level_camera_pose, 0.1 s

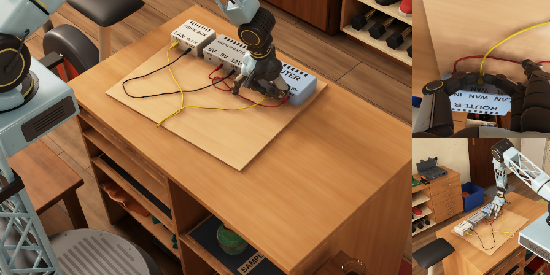R 74 1339 1439, 9 99 12, -83 1 56, 7, tips 0 -18 159, 30 95 176, 0 12 161, -30 94 177. Camera 1380, -6 72 69, 100 8 0
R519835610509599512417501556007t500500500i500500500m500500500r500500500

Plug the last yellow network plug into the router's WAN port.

R518835610509599512417501556004t500499500
